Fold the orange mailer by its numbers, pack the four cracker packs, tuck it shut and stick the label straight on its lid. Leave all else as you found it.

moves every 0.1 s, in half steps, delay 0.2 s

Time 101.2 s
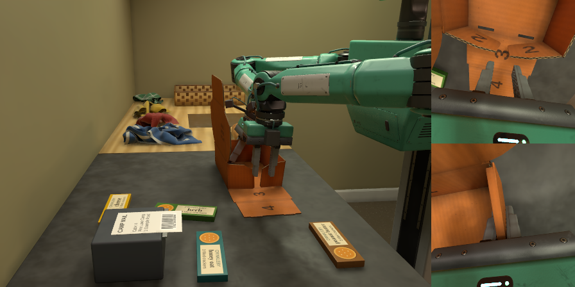C517 R514595523453588493484500599010e529534619 L530586461494600499598506517030e586518387

hold
hold
hold
hold
R502506502499500504490 L497508514500498500500
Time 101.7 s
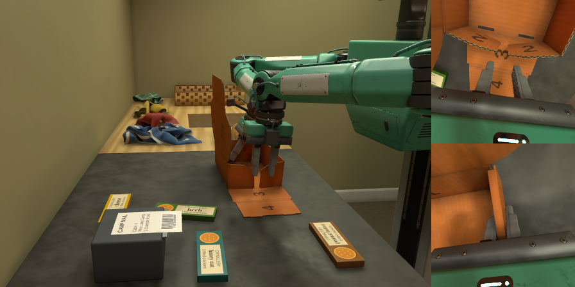C517 R513594523450586492484500599009e529533619 L530585461494600499598506517030e586517387

L490516527
L487516542500498500500e465502529
L487508552500498500510e459496538
L488502557
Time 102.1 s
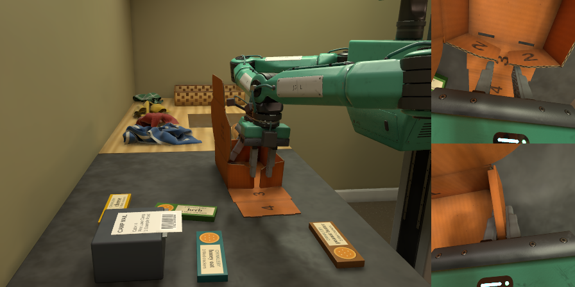C517 R513594523450586492484500599009e529533619 L529588465494600499598506518030e584518388

L491500553500500500521
L494500548
L493498545500500500532
L493498542
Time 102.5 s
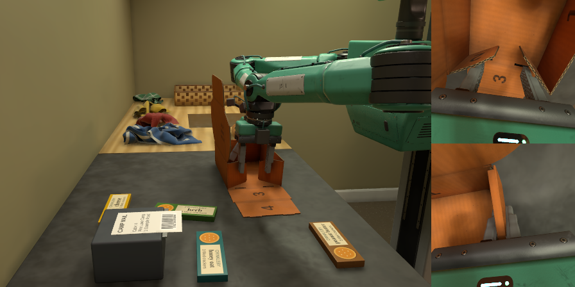C517 R513594523450586492484500599009e529534619 L526588476495600499598506518061e576518396

L495498534
L500500518
hold
L502500500
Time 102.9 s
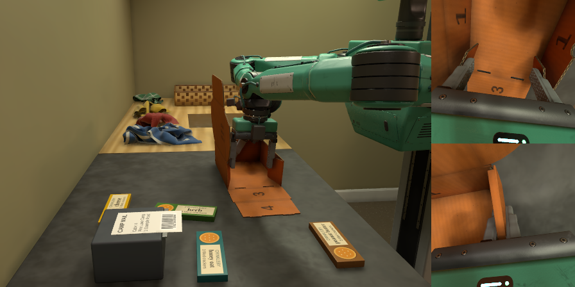C517 R513594523450586492484500599009e529534619 L525588483495600499598505518092e571518402

L500500498502500500490
L504498482502500500490
L508498463500500502490
L515496438500500502460e540494453
